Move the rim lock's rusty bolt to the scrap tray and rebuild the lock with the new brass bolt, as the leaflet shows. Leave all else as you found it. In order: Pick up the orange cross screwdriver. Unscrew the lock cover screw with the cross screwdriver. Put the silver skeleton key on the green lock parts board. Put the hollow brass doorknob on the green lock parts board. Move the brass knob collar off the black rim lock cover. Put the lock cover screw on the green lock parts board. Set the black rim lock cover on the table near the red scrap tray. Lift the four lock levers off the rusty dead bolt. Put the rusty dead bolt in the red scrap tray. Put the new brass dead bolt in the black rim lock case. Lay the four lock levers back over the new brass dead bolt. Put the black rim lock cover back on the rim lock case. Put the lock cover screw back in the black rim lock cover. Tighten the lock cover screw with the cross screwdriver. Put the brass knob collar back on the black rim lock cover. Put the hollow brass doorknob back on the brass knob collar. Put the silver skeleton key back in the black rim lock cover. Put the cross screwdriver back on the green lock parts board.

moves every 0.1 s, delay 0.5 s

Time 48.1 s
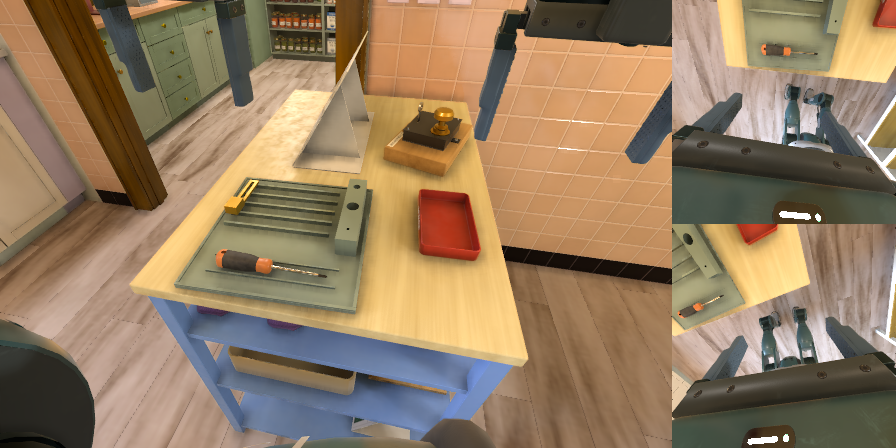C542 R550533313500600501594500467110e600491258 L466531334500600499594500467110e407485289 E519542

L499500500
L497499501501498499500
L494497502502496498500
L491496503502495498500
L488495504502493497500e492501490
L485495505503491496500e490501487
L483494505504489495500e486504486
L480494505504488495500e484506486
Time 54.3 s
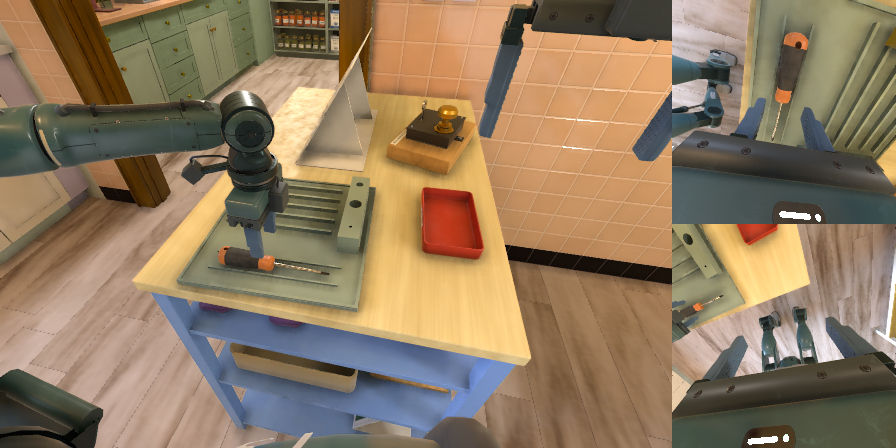C542 R551532313500600501594500467110e600491258 L471602347495600501519500598042e405540317 E519542

hold
hold
hold
L500506501
L500512501500501500500
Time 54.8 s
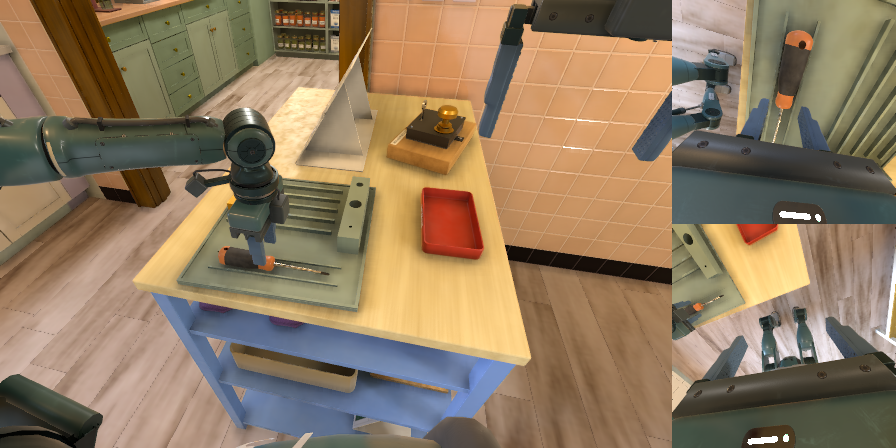C542 R551533313500600501594500467110e600491258 L471605347495600501519500598042e405540317 E519542

L500515500
L500516500
L500514500
L500511500
L499506500
hold
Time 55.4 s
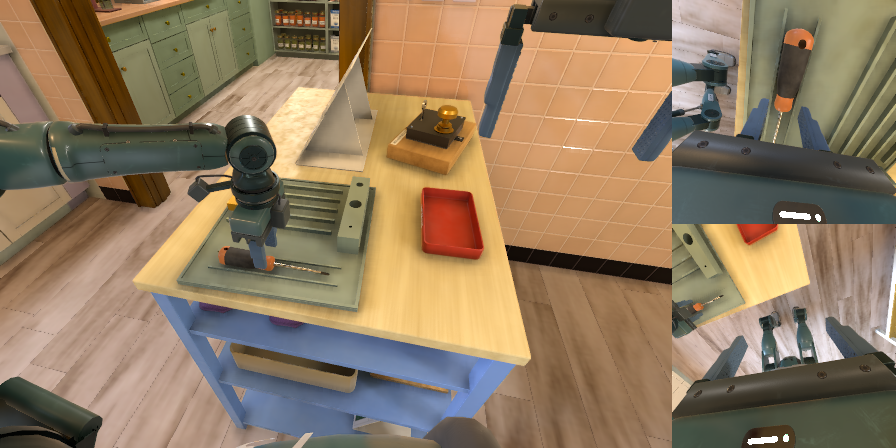C542 R551533313500600501594500467110e600491258 L471609347495600501520500598042e406542317 E519542

hold
L500500500500500500460
L500500500500500500460
L500500500500500500460
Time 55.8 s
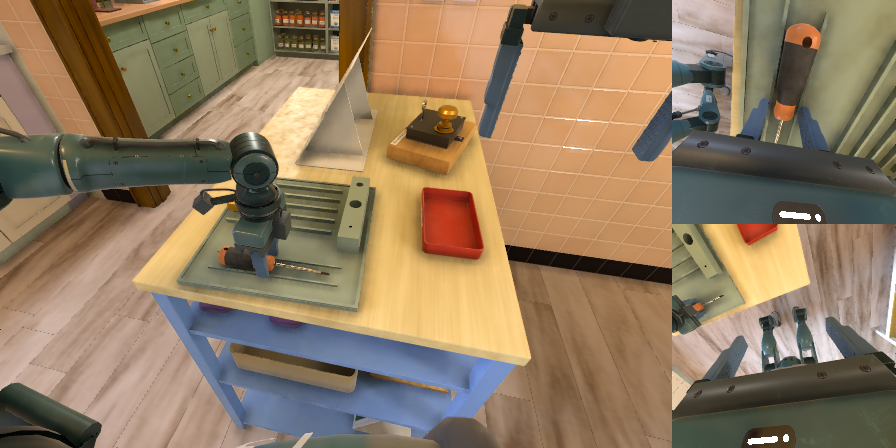C542 R551533313500600501594500467110e600491258 L471614347495600501520500598042e406544317 E519542

hold
hold
hold
hold
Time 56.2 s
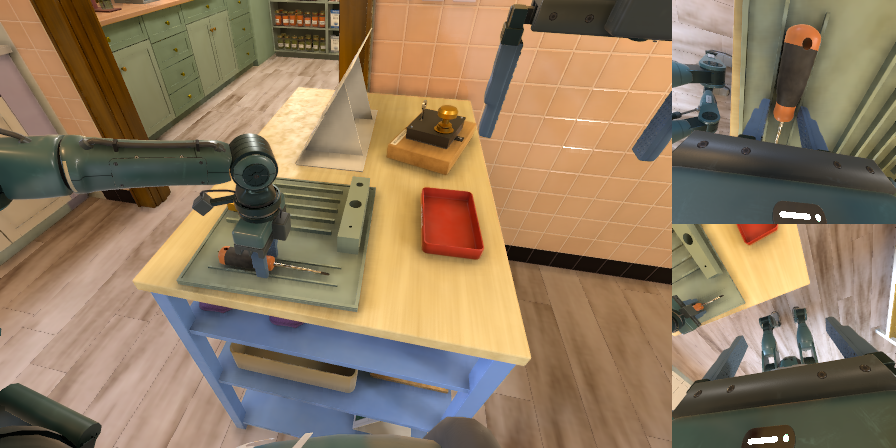C542 R551533313500600501594500467110e600491258 L471614347495600501519500598030e406544317 E519542

hold
L500491500
L501481500
L505471498
L510468494499502500500
L512474493498513498500e503490503
L512485494496525495500e501494501
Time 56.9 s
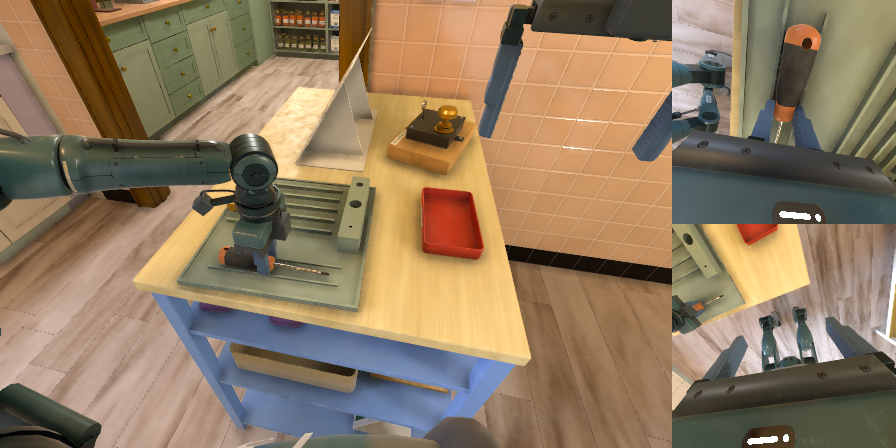C542 R551533313500600501594500467110e600491258 L471614347495600501519500598026e406543317 E519542

L512490494496531493500e499498500
L512491493497533492500e499500500
L514490492497534492500e500500501
L516488491498533491500e502500502
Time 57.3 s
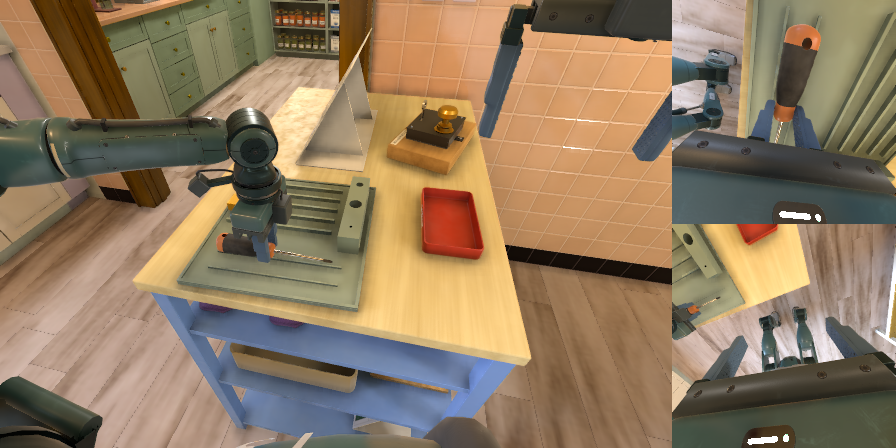C542 R551533313500600501594500467110e600491258 L474602346496600500523501597026e406539318 E519542

L518487490499533490500e503500502
L518487490500534490500e503500503
L518487490502533490500e503499501
R500500500500501501460 L519486490503533489500e503499502
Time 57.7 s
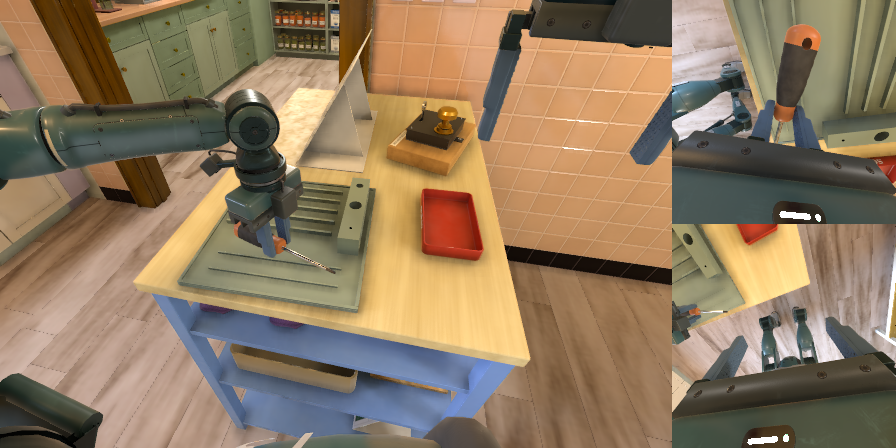C542 R551533313500600501594500467110e600491258 L479598343506600494565500576026e406539318 E519542

R499500498498508504460 L518486490503532488500
R498501496496517508460 L518487491504532488500
R497502495495524512460 L518487491505532488500
R497502494494529515463 L518486490506532487500
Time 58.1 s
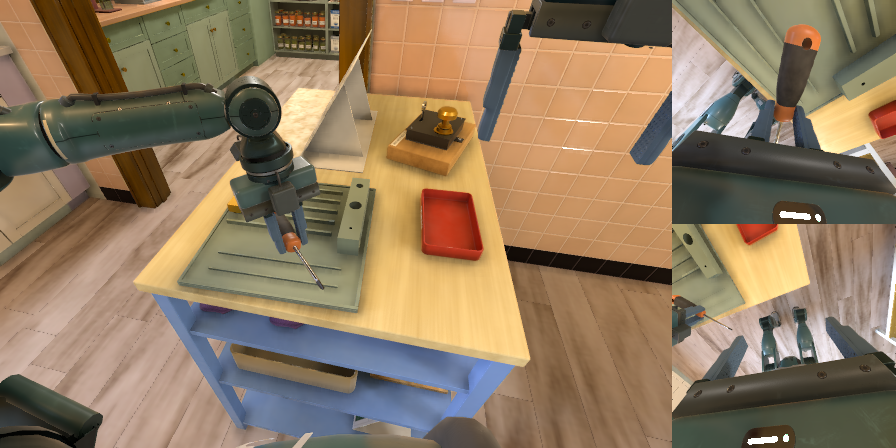C542 R551533313500600501594500467110e600491258 L487592339516598488593489535026e408539319 E519542

R497501494494531516500e518506486 L518486490507531486500
R497501495494531516500e518505483 L518487490508531486500
R497500495493530516500e519506482 L518487490509530486500
R497501496493530516500 L518486490509530485500
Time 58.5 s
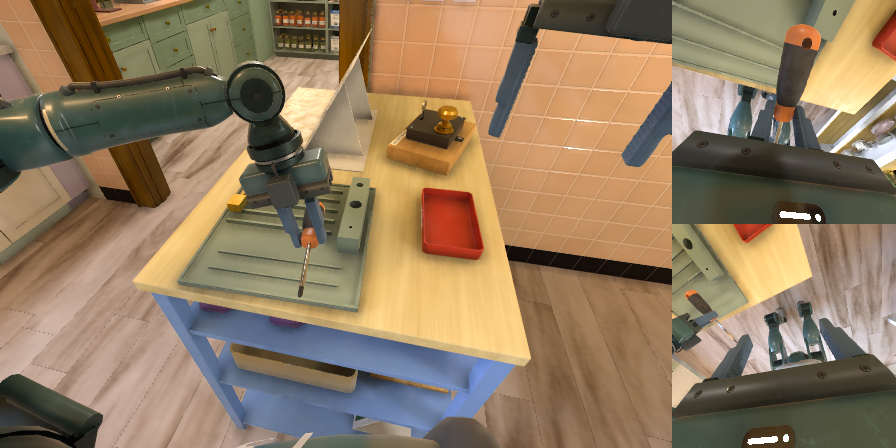C542 R550533312491600498587507450085e603493257 L495586334527595483594470486026e410540320 E519542

R498501497494531515500 L518486491511529484500
R498500497494531515500 L518486491512529484500
R497500498493531516500 L518486490513529484500
R498501500493531516500e514506474 L519486491513528484500e507503503
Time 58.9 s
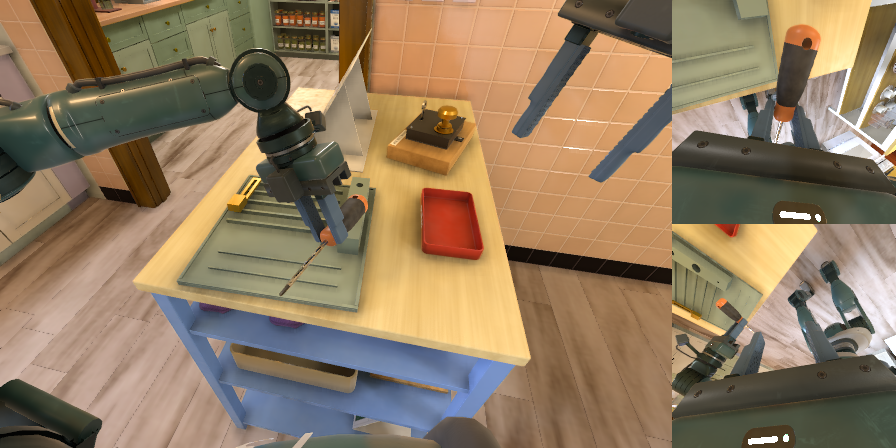C542 R549534310466594499552518416052e611496250 L503580330537590478569457442026e412541321 E519542

R498501500493531516500 L518486491514527483500e506502503
R497502500494529515500 L517486491515526483500
R492509502496520510500 L517486490516525483500
R488515504498510505500 L517487491515522484500
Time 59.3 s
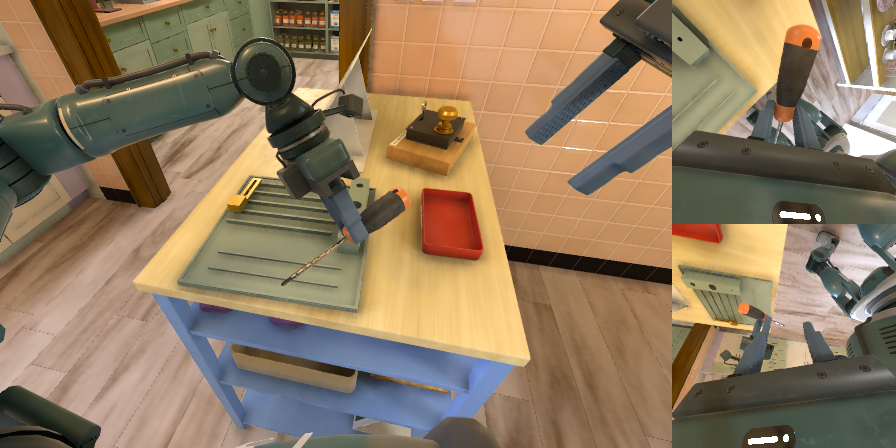C542 R548534308447584511504516401052e619500240 L511574326548584473526458413026e414544322 E519542

R487515505 L513490494512518487500
R490512504 L509492496509513490500
R495507502 L504495498505506494500
L501499499
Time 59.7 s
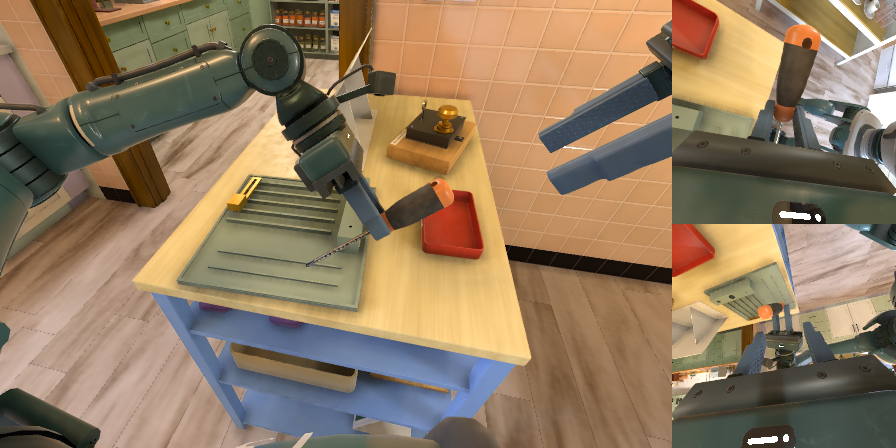C542 R546535309437572530460502409052e623501231 L519567322557577470479478405026e417545324 E519542

L500500500500500500500
L500500500
hold
hold
